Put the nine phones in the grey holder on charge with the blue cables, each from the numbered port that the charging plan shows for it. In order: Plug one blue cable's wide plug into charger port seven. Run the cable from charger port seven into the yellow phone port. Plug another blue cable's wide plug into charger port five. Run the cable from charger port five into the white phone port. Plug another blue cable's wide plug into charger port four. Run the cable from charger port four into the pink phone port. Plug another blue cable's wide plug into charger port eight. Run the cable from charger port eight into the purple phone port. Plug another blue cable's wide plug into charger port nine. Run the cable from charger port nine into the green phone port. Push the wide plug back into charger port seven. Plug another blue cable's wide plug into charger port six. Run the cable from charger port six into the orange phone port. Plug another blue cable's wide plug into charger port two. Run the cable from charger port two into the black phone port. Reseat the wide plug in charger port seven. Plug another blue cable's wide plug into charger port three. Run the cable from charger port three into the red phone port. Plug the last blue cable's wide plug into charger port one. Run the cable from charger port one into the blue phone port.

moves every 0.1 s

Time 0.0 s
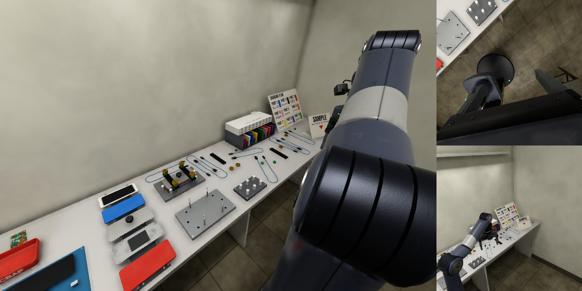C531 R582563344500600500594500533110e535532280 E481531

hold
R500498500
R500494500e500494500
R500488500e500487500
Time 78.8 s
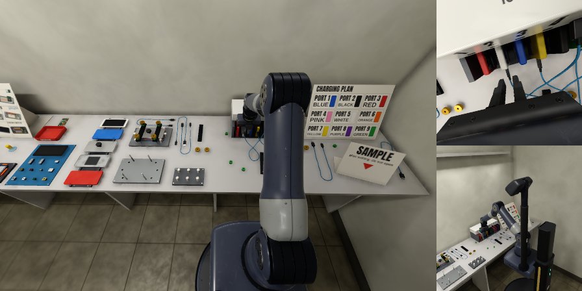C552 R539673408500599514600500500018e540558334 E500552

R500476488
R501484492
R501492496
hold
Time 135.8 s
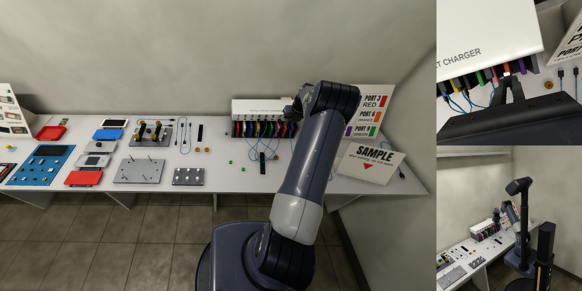C552 R596664416501598521600500499015e568565334 E500552

R500504509
R500501507
R500500506
R500499506
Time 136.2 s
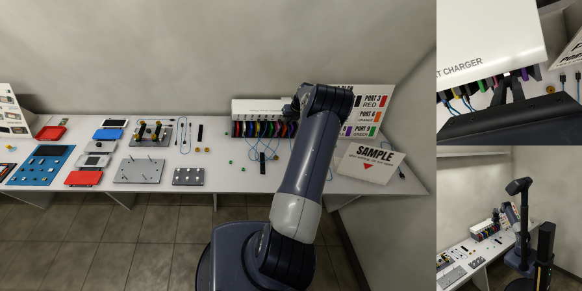C552 R596665420501598521600500499015e569569336 E500552

R500498505
R500499505
R500499507
R500499508
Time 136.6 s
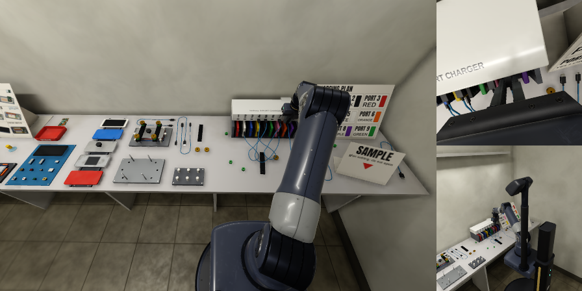C552 R596665422500598520600500499015e569571338 E500552

R500499509
R501499510
R501499507
R501499507
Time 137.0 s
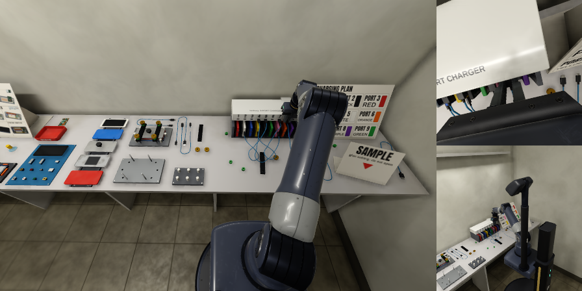C552 R596665423500598519600500499015e569573339 E500552

hold
R500499508
hold
hold
R500499505
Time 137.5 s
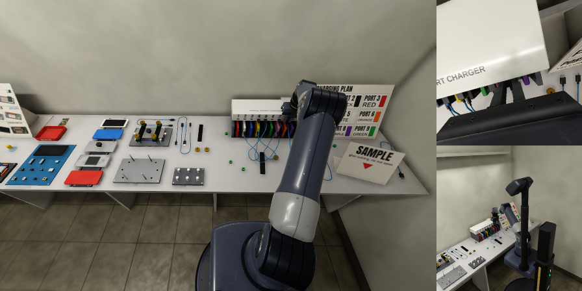C552 R596665423500598519600500499015e569573340 E500552

R500499503
R500499501
R500499499502500500511
R500499499
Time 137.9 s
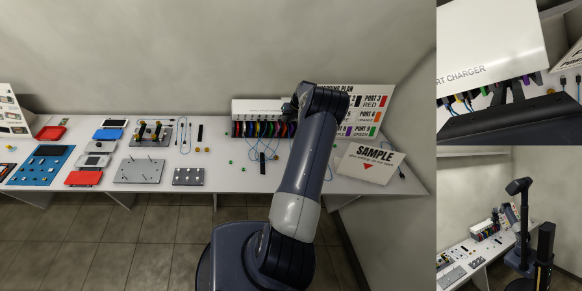C552 R596665422500598521600500499019e569571338 E500552

hold
hold
hold
R500496498
R500492496
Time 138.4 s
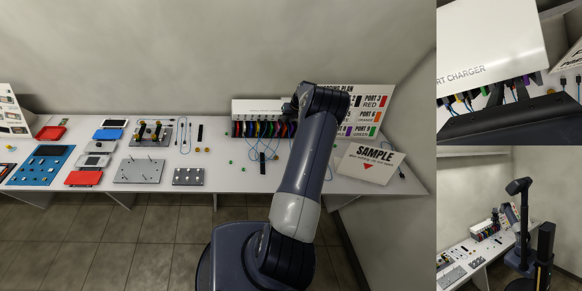C552 R596664422500598521600500499026e569571337 E500552

R500487493
R500484490
R500481488
R500481486
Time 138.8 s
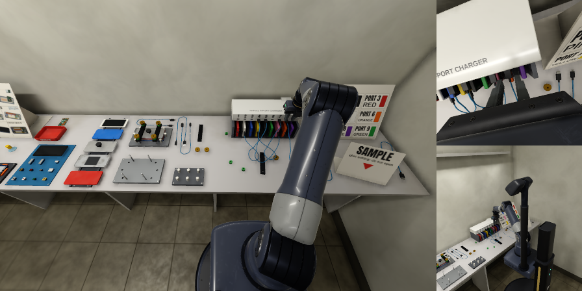C552 R596659419500598522600500499026e568565334 E500552

R499485487
R499491491
R500496495
hold
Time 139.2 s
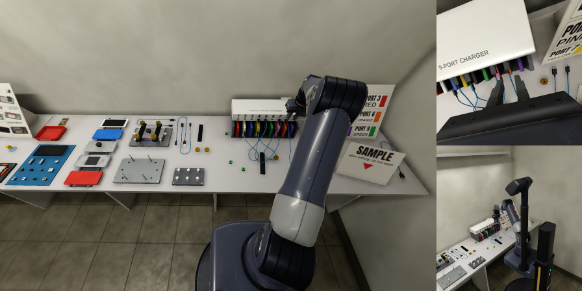C552 R596654415501598522600500499026e567560331 E500552

hold
R499499499
R500499498500501500518
R501498494499505499500
R503497489498509498500
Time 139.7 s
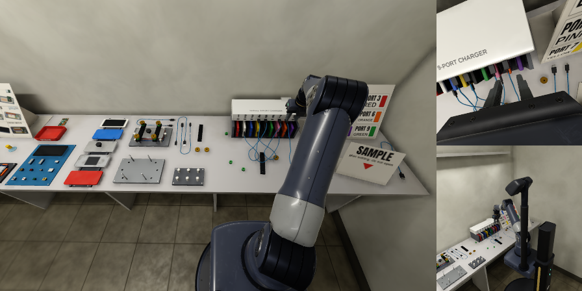C552 R596654414502598521600499496038e567559330 E500552

R505496482497516496500
R507496474496523494500
R509496465493530493500
R512497458490536493500
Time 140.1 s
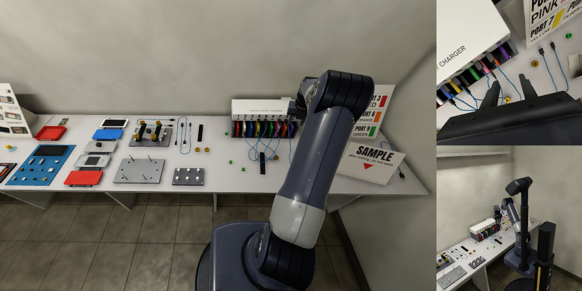C552 R599652403515598511593490464044e564554326 E500552

R514498454488540494500
R513500453487542495500
R513502452486543498500
R512505452486541501500
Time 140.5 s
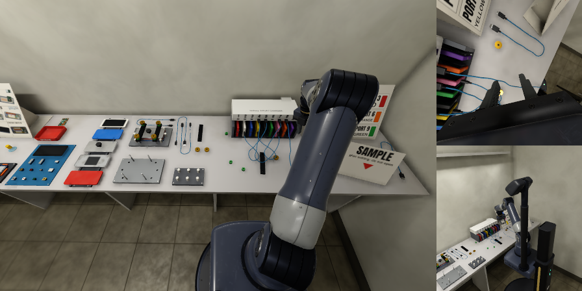C552 R605652383519596481554473420044e566554326 E500552

R511510451487540503500
R509514449489539506500
R507520448491537509500
R506525446493537510500
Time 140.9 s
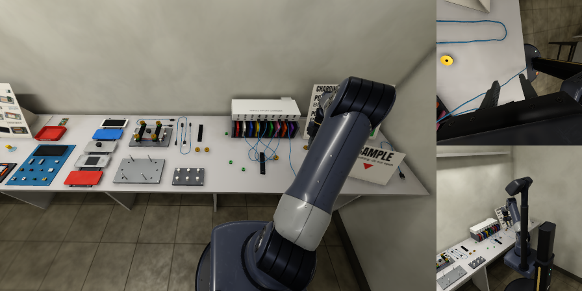C552 R609659361493591460504460408044e577558324 E500552

R505528446495536511500
R505529446497535512500
R505530447499535512500
R504531448500536512500
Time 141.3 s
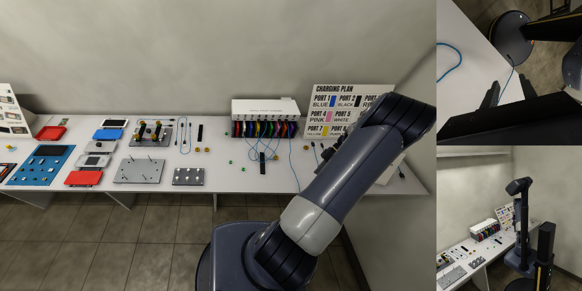C552 R611672338457585469463452420044e594562314 E500552

R501532455503534513500
R498535462506533514500
R496537472509531513500
R494537480511528512500
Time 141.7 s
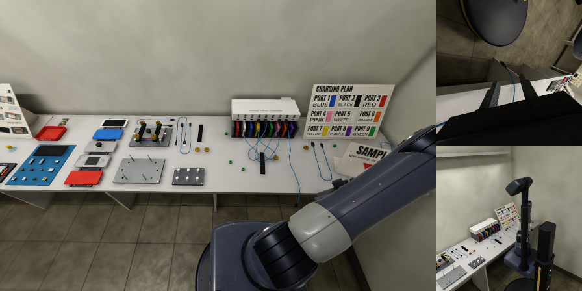C552 R611687321432573505438447442044e612571299 E500552

R493533489512523510500
R493528495511518508500
R495520498508513506500
R496512499505508504500
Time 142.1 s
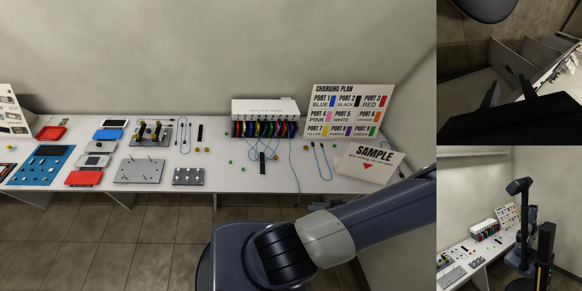C552 R608700318429561536430446453044e622584289 E500552

R498506500503504501500
hold
hold
hold
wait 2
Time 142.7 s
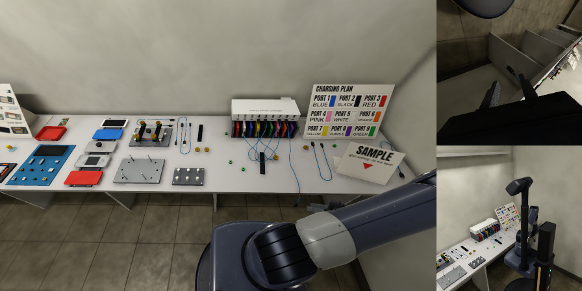C552 R608701318430559540429446454044e623586288 E500552

R498500500
R498500501
hold
hold
hold
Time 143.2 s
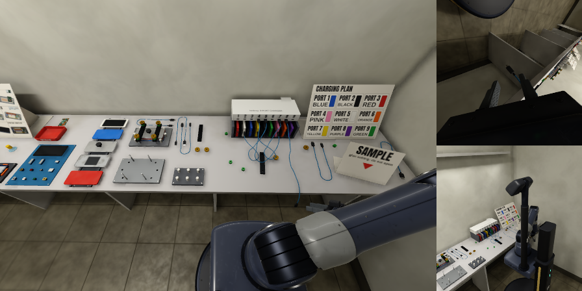C552 R608701319430559540429446454044e623586288 E500552

R498501500505498500484
R495504501511496500500
R492507502518494500500
R490509503524491501500
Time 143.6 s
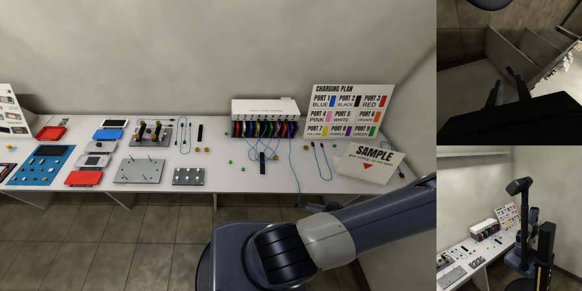C552 R606703319428554543431452446029e625591287 E500552

R489510503528489504500
R489510503527488506500
R491507502520490506500
R494504502513493504500
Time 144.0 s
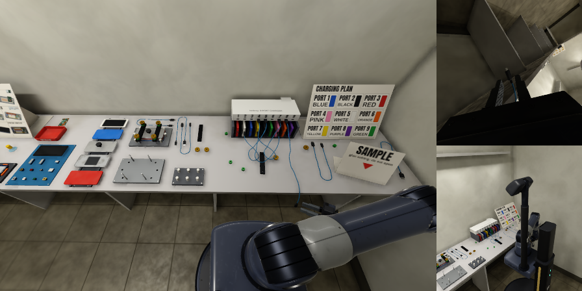C552 R602707320417529547446476419028e629608287 E500552

R496502501507497502500
hold
hold
R497500501500500500497
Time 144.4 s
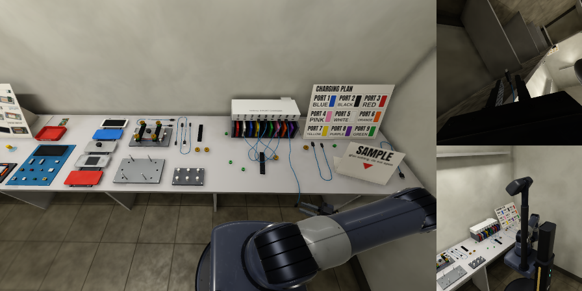C552 R601708321415525547448480417028e629611287 E500552

R494501503
R491502505500500501500
R489502506
R490501505
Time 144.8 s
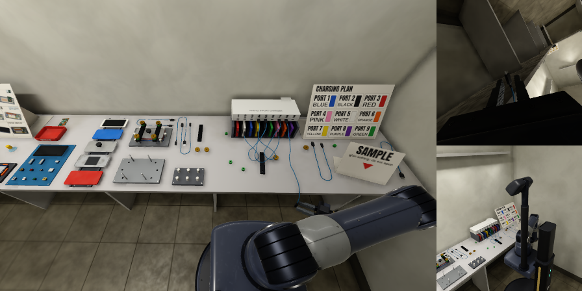C552 R597709322415524547449479417025e628612289 E500552

R493501504
hold
hold
R499499500500500500475
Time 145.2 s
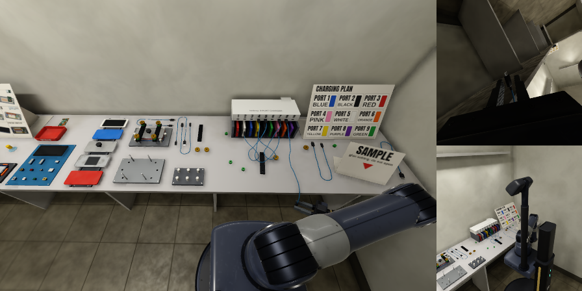C552 R596709324415524547449480417025e628612291 E500552

hold
hold
R500500500
hold
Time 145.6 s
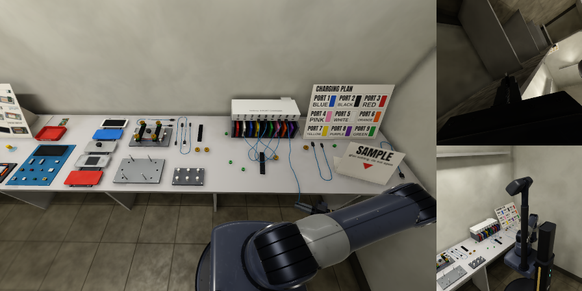C552 R596709324415524547449479417006e628612291 E500552

hold
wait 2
R499498499498503499500
R499496498497507497500
R500490498493508495500
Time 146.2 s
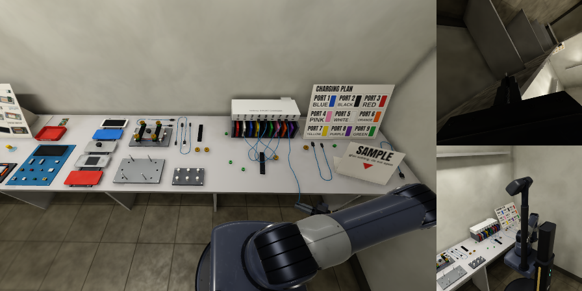C552 R596708323419528551443478421006e628609289 E500552

R500483499487507493500
R499475499480505491500
R499467498473501490500
R500461500469493488500
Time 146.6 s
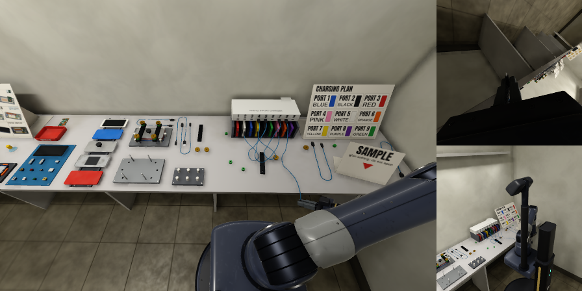C552 R596696323427555540435462434006e622585291 E500552

R501457503468485487500
R502459507472479485500
R505461511477474481500
R508466515484470477500
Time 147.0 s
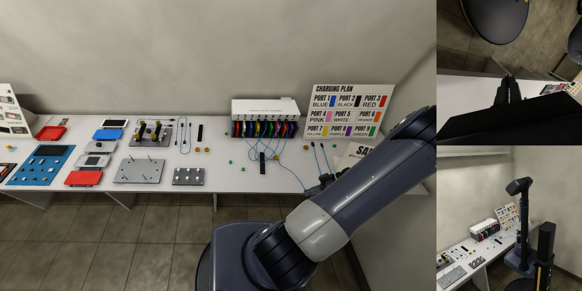C552 R597680325437577497444452433006e600560304 E500552

R510469519491467475500
R511472522497465473500
R511474525502465473500
R511477528506464476500
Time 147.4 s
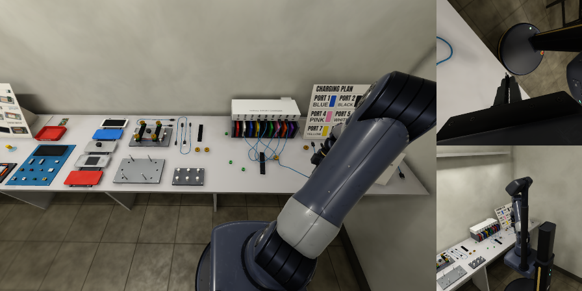C552 R603666336488595470473468409006e579547310 E500552

R512480532509462481500
R512484535511460486500
R512488539512459491500
R511491541511458496500
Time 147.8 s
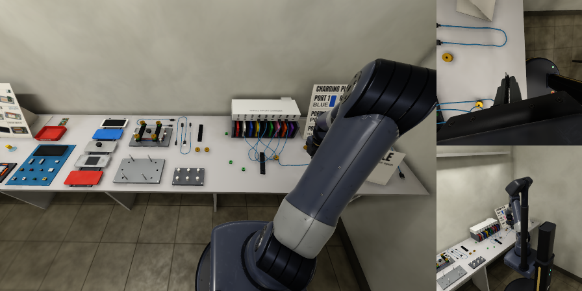C552 R608660353519598490527485405006e568541309 E500552

R511493542510458500500
R509495544508457503500
R507498545506457504500
R505502546504457504500
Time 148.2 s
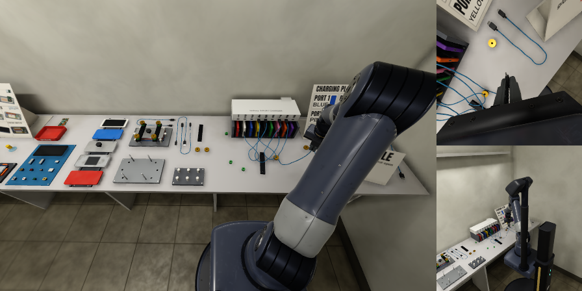C552 R611659373514598512580496440006e570543311 E500552

R502505546502458504500
R499510544499464504500
R498515543498469502500
R498516537498477501500
